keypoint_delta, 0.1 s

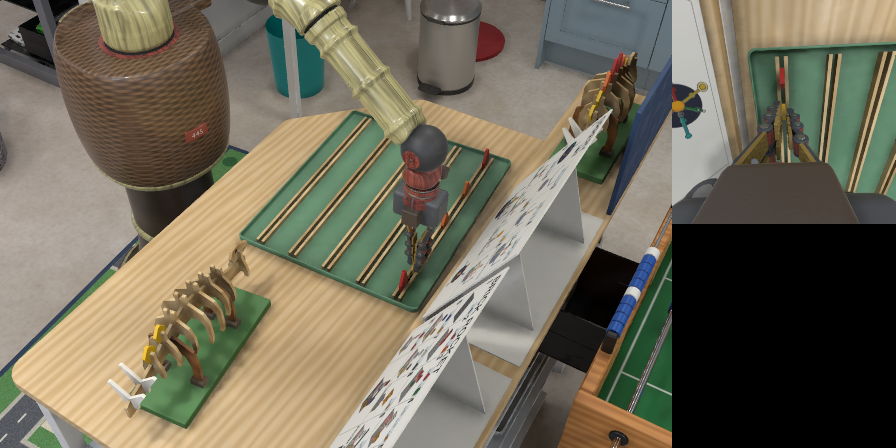R 121 1125 1028, -1 100 0, -86 -1 50, 5. Base. Camera 1171, -2 71 71, 100 3 0

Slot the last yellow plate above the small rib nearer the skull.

R501490500495500502504500497 B500500500
